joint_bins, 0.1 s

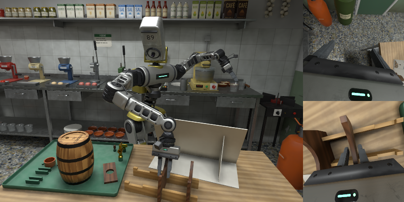R joints 88 53 -111 84 -108 68 96, 518 -385 876, 17 -26 -95, -85 -53 0, 28. L joints 47 111 -27 123 -96 74 52, 375 473 1167, 55 29 -78, 46 -89 0, 110. Torso joints 442. Base. Camera 987 -884 1403, -71 64 -29, 67 75 2

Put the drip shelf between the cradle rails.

130 129 129 130 128 131 128 64 128 128 128 128 128 128 128 255 128 128 128 128
